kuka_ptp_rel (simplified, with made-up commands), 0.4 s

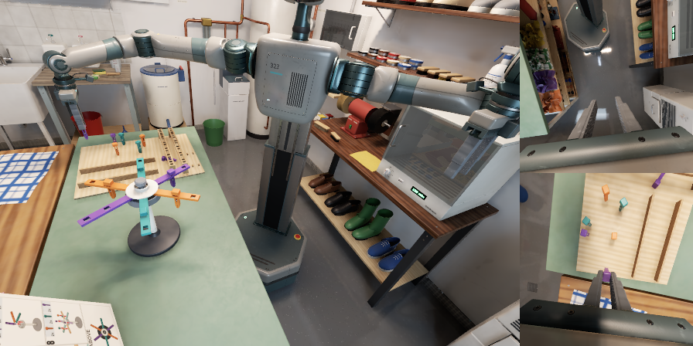R joints 71 88 -80 69 92 -81 21, 424 -810 1059, 0 -1 -100, 65 76 0, 17. L joints 105 93 -78 119 -77 114 -106, 362 551 1273, -1 1 -100, -70 71 1, 44. Torso joints 864. Base. Camera 1033 217 1595, -76 -24 -60, -37 92 10

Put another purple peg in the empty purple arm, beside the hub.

R: PTP_REL {A1 3.03, A2 -4.65, A3 3.83, A4 10.28, A5 -3.13, A6 -6.65, A7 10.51}
R: GRIP(9.0)
L: PTP_REL {A1 0.22, A2 0.04, A3 -0.18, A4 0.04, A5 0.01, A6 0.02, A7 0.00}
